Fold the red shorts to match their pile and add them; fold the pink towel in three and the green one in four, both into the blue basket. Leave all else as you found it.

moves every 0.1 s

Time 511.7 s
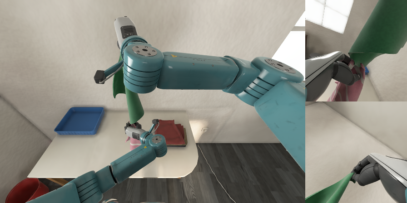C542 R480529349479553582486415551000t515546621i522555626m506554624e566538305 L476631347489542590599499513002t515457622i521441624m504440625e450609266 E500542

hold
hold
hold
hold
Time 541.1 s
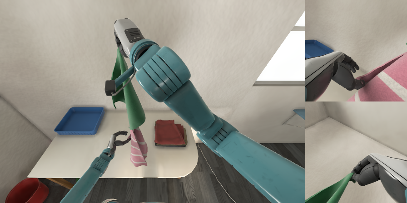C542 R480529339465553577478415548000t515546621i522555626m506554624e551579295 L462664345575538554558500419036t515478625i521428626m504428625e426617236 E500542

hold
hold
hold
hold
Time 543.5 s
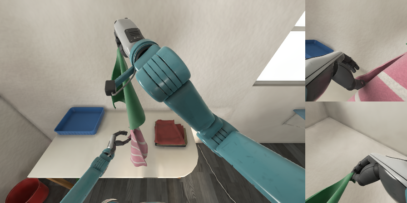C542 R480529339465553577478415548000t515546621i522555626m506554624e551579295 L462664345575538554558500419036t515478625i521428626m504428625e426617236 E500542

hold
hold
hold
hold
hold
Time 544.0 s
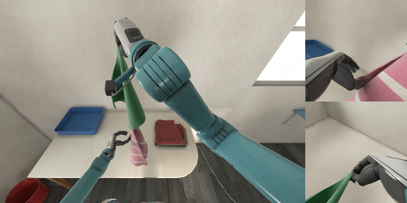C542 R480529339465553577478415548000t515546621i522555626m506554624e551579295 L462664345575538554558500419036t515478625i521428626m504428625e426617236 E500542

L503502503
L505503506
L506503507
L506504505
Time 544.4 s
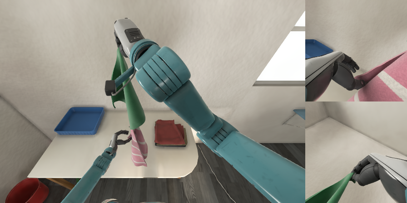C542 R480529339465553577478415548000t515546621i522555626m506554624e551579295 L464665348575538554558500419036t515478625i521428626m504428625e428617239 E500542

L505503504
L503501503t500497500i500503500m500502501
L502501501t500496499i500503499m500501500
L502501499t501489497i500508498m500503499
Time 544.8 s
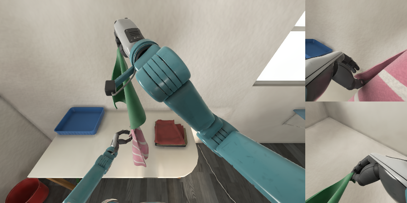C542 R480529339465553577478415548000t515546621i522555626m506554624e551579295 L466665349575538554558500419031t515475624i521431625m504429625e430617240 E500542

L502500499t500496500i500504500m500505500
L502500498t500495499i500503499m500503499
L501500498t501485496i500509497m500506498
L501500498t499499501i500503501m500503501
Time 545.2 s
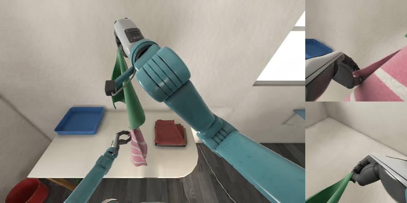C542 R480529339465553577478415548000t515546621i522555626m506554624e551579295 L466665348575538554558500419012t516463622i521439623m504435624e431617240 E500542

L501500498t499502502i500499502m500503501
L501500498t499504502i500499502m500503501
Li500502500
Lt501485495i500511496m500505498
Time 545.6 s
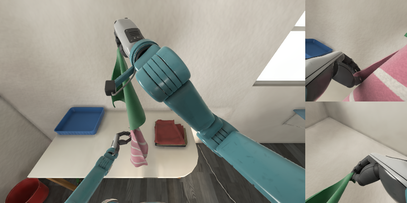C542 R480529339465553577478415548000t515546621i522555626m506554624e551579295 L467665347575538554558500419014t515467624i521439625m504438625e431617239 E500542

Lt500499500i500502500m500502500
L500500499t500500501i500502501m500504500
Lt500503502m500503501
Lt500498499i500502499m500501499
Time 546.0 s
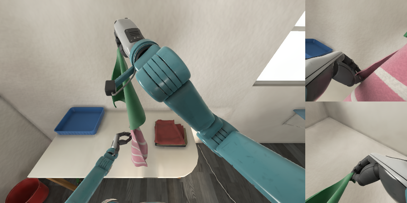C542 R480529339465553577478415548000t515546621i522555626m506554624e551579295 L467666347575538554558500419007t515464624i521443625m504442625e431617239 E500542

Lt502481493i499512495m500506497
Lt503471486i499519491m500510495
Lt504471485i499520491m500510496
Lt504469483i499522490m501507497
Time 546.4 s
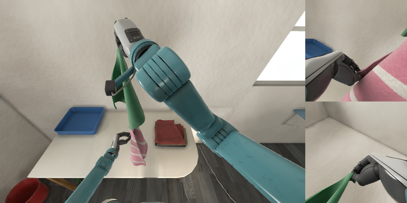C542 R480529339465553577478415548000t515546621i522555626m506554624e551579295 L467666347575538554558500419000t516459623i521445624m504449622e431617239 E500542

Lt504468482i498522489
Lt504467482i499523489m501506498
Li499524488m500506497
Lm500507497
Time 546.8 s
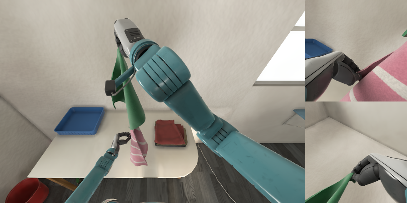C542 R480529339465553577478415548000t515546621i522555626m506554624e551579295 L467665347575538554558500419000t516459623i521445625m505450622e431617239 E500542

Lt504466481i499525488
hold
hold
Li499525487m500507496
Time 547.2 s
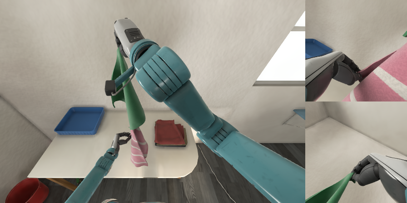C542 R480529339465553577478415548000t515546621i522555626m506554624e551579295 L467665347575538554558500419000t516459623i520445625m505450622e431617239 E500542

Lt505465480
hold
hold
hold
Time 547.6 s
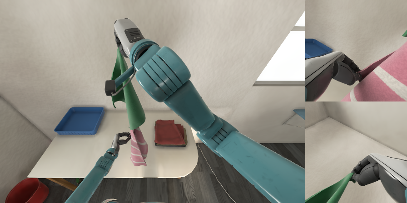C542 R480529339465553577478415548000t515546621i522555626m506554624e551579295 L467665347575538554558500419000t516459623i520445625m505450622e431617239 E500542

hold
hold
hold
hold
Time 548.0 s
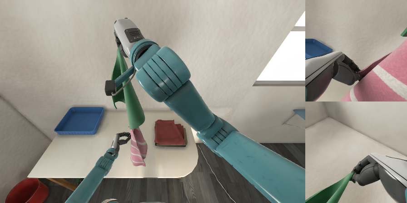C542 R480529339465553577478415548000t515546621i522555626m506554624e551579295 L467665347575538554558500419000t516459623i520445625m505450622e431617239 E500542

hold
hold
hold
hold
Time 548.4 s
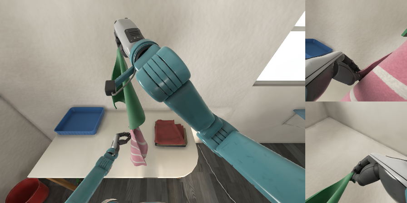C542 R480529339465553577478415548000t515546621i522555626m506554624e551579295 L467665347575538554558500419000t516459623i520445625m505450622e431617239 E500542

hold
hold
hold
hold
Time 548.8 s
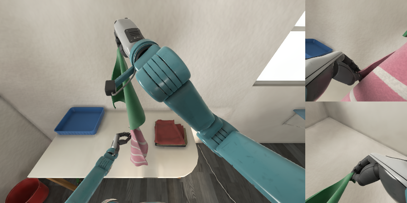C542 R480529339465553577478415548000t515546621i522555626m506554624e551579295 L467665347575538554558500419000t516459623i520445625m505450622e431617239 E500542

hold
hold
hold
hold
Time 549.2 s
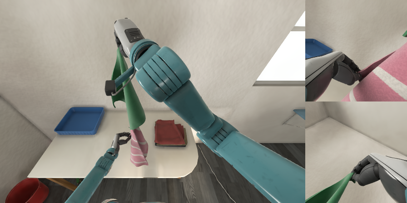C542 R480529339465553577478415548000t515546621i522555626m506554624e551579295 L467665347575538554558500419000t516459623i520445625m505450622e431617239 E500542

hold
hold
hold
hold
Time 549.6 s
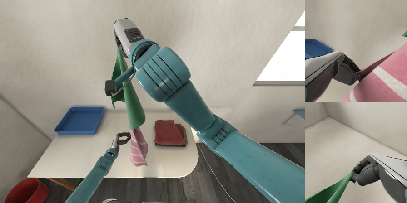C542 R480529339465553577478415548000t515546621i522555626m506554624e551579295 L467665347575538554558500419000t516459623i520445625m505450622e431617239 E500542

hold
hold
hold
hold
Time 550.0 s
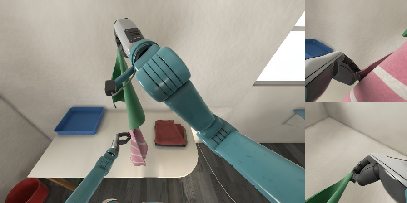C542 R480529339465553577478415548000t515546621i522555626m506554624e551579295 L467665347575538554558500419000t516459623i520445625m505450622e431617239 E500542

hold
hold
hold
R508499503e510496503 L499496502502501504500
R515498505500501500500e520491507 L497491505503502508500
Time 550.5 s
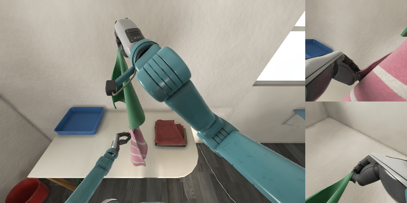C542 R481529340465553577478415548000t515546621i522555626m506554624e553579296 L467665347575539554558502418000t516459623i520445625m505450622e431617239 E500542

R519497506500502500500e525488509 L497489506503502510500
R519498506500502500500e526487508 L497489506503503510500
R518498506e525486506 L496489505503503510500
R517497505500502500500e526485506 L496488505504503509500
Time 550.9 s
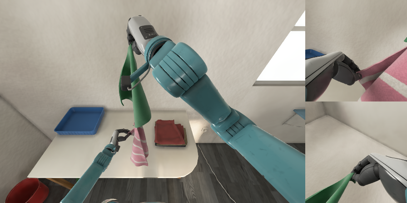C542 R489528342467553578479415548000t515546621i522555626m506554624e563574299 L465661350571547553553514417000t516459623i520445625m505450622e428617239 E500542

R517498505e525485504 L497488505504502509500
R518498506500502500500e520492501 L498487505503502510500
R518498506500502500500e515498499 L499486504503503510500
R517498505499502500500e513499499 L499486504504503510500
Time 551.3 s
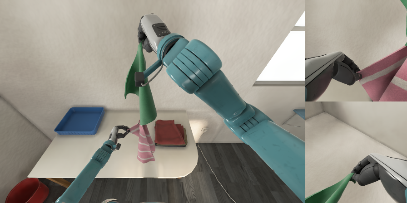C542 R496528345469553579481415549000t515546621i522555626m506554624e572570300 L463656352566554553548525416000t516459623i520445625m505451622e425616239 E500542

R516498505 L498486504504503509500
R516498505500502500500 L499486503503503509500
R516499505500503500500 L499485503503503510500
R516498505 L500484503504503511500
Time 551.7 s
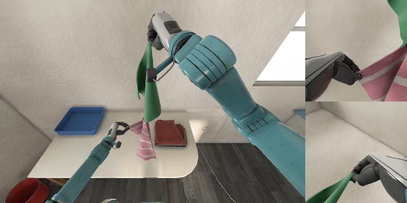C542 R503527347472553580482415550000t515546621i522555626m506554624e577570299 L463650353560560553540536415000t517459623i520445625m505451622e422615240 E500542

R516498505500502500500 L500483502504503512500e487495504
R516498505500503500500 L500482502504503512500e485494505
R516499504 L499481503505503511500e484494506
R516499504500502500500 L500481502504503511500e485494506
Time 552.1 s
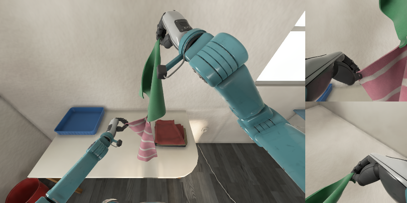C542 R510526349474553581484415551000t515546621i522555626m506554624e582570297 L462642354551566555529547417000t517459623i520445625m505451622e416613242 E500542

R516499505500503500500 L501481502504504511500
R514499505500503500500 L501480502504504512500
R513499504500503500500 L500481502504503512500
R513498504 L501482501504503511500i499526487m500506497
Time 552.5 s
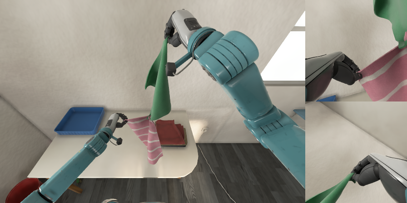C542 R517526351477553582486415551000t515546621i522555626m506554624e586570296 L462634355542571557516556419000t518459623i520445625m505452622e410610245 E500542

R512498504500502500500 L501483501504503511500
R512499504 L501483501504503510500
R511499504500502500500 L501483502503503510500t503464480
R510499503 L501484501503503510500m501505497
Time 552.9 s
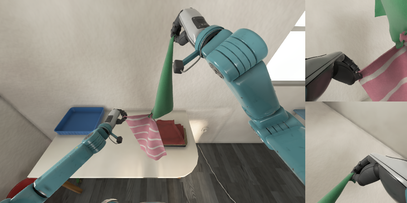C542 R522525352479553582487415551000t515546621i522555626m506554624e589570295 L462627356533573559504562421000t518459623i520445625m504453622e405606249 E500542

R510498503500502500500 L501484501503503510500
R510498503e509496498 L502485501503503510500
R509498504500502500500 L502485501504503510500
R508499504 L502485501504503510500
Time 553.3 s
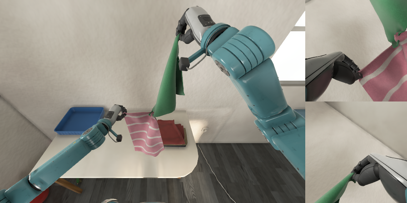C542 R526525354481553583488415552000t515546621i522555626m506554624e592569294 L463621356525575562491565425000t519458624i520445625m506453622e401603253 E500542

R508499503500501500500 L502485500504502510500
R507499502500501500500 L502486500503502509500
R504499501 L501491500502502505500
R501500501500501500500
